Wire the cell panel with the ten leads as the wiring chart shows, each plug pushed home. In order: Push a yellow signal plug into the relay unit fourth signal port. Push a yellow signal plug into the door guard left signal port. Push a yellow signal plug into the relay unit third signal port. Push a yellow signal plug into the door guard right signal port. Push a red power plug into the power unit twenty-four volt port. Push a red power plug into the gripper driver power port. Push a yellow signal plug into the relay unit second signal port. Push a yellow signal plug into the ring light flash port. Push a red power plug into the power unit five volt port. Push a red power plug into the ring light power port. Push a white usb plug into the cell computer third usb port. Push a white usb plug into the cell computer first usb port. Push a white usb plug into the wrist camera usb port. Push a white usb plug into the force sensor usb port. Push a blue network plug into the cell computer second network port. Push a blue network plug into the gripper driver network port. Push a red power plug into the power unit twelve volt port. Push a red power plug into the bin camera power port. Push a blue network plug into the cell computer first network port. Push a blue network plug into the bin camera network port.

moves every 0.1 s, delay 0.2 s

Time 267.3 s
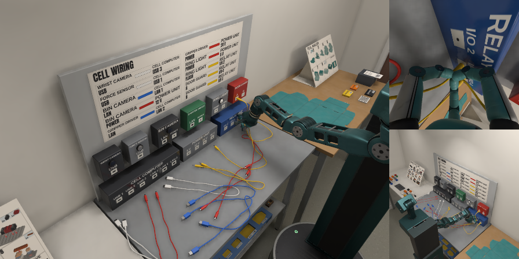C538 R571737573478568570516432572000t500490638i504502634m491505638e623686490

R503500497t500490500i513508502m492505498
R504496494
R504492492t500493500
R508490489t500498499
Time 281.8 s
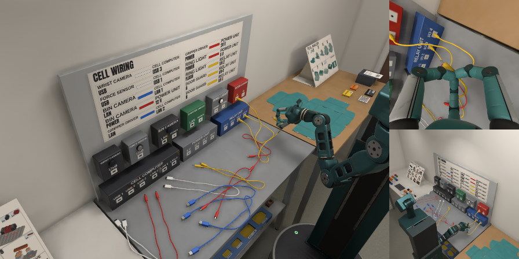C538 R613717546453572551549569447000t500495633i509505637m491505637e658732459

hold
R495497505
R490494513499500499500
R482489524498499499500
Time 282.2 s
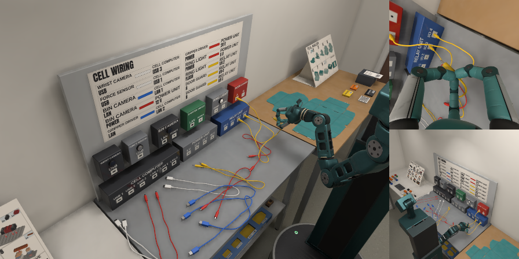C538 R613717547453572551549569447000t500495633i509505637m491505637e658732459

R475485532498498498500
R469481539498498497500
R467480542497498497500
R466479543497498497500
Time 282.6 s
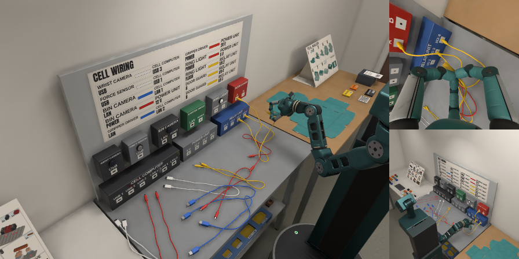C538 R604712558454575548552567446000t500495633i509505637m491505637e653725470

R467481541498499497500
R471488535
R476495527500500500500
R483499518
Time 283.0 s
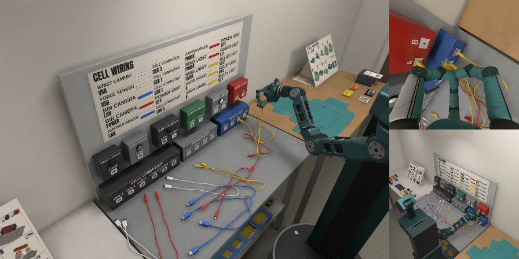C538 R589704576456579543556561444000t500495633i509505637m491505637e643707487

R489500511501500500500
R495500506
hold
hold
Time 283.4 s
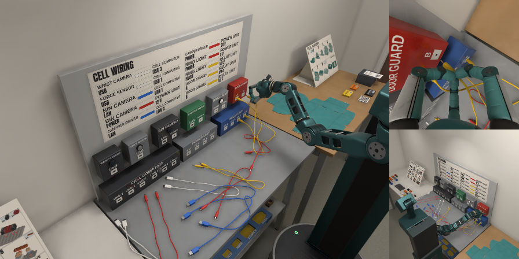C538 R582704583456579543556561444000t500495633i509505637m491505637e639697492

hold
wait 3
R501500501
hold
hold
